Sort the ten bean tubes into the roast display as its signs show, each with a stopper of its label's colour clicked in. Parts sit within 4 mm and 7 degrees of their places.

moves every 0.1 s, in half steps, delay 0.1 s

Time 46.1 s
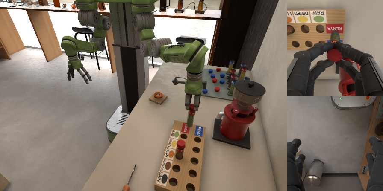C537 R385656500500600500594500466126t518426647i518574647m482574647r482426647e407621569 L551632394509600497538499593001t520506646i518489646m482491646r482508646e520589466

L460512459e484496468
L478508480
hold
hold
hold
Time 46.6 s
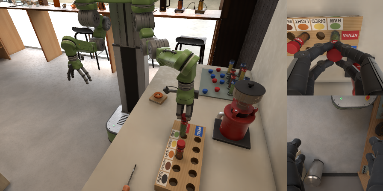C537 R385656500500600500594500466126t518426647i518574647m482574647r482426647e407621569 L542634384509600497538500592001t520506646i518489646m482491646r482508646e517588459

hold
L506500499
L512504498
L510506500
L504508501
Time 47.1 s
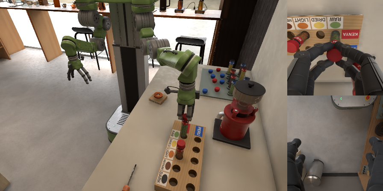C537 R385656500500600500594500466126t518426647i518574647m482574647r482426647e407621569 L544635384509600496538500592001t520506646i518489646m482491646r482508646e518588459

L500514502
L499520504
L497526505
L499528504
L500528502
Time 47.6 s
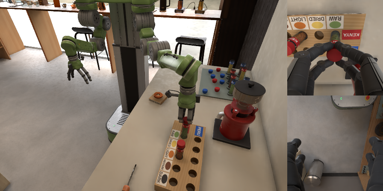C537 R385656500500600500594500466126t518426647i518574647m482574647r482426647e407621569 L544640384509600496538500592001t520506646i518489646m482491646r482508646e518591459

L500522502
L499514504
hold
hold
hold
